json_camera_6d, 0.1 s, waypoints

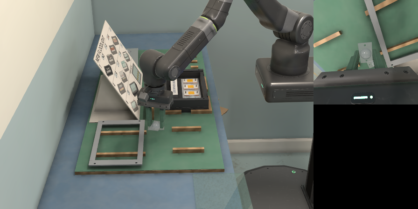R -2 64 1625, 3 87 49, -95 -13 30, 33. Base. Camera 932, -3 -87 -49
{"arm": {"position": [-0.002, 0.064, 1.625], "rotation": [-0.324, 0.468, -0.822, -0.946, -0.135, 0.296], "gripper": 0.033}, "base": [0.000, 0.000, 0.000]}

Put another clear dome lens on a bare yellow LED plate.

{"arm": {"position": [0.025, 0.033, 1.678], "rotation": [-0.548, 0.421, -0.722, -0.836, -0.247, 0.490], "gripper": 0.029}, "base": [0.000, -0.001, 0.000]}
